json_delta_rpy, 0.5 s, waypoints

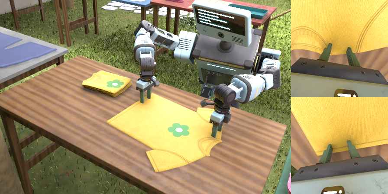R 599 -306 14, 0 0 -100, 98 -22 0, 47. L 698 111 14, 1 -1 -100, -98 22 -1, 47. Base. Camera 1807 247 881, -76 -35 -54, -43 90 3

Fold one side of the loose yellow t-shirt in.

{"right": {"position": {"x": 0.0, "y": 0.2, "z": -3.0}, "grip": 0.37}, "left": {"position": {"x": 0.6, "y": 0.0, "z": -3.0}, "rotation": {"roll": 0.5, "pitch": 0.0, "yaw": 0.0}, "grip": 0.37}}
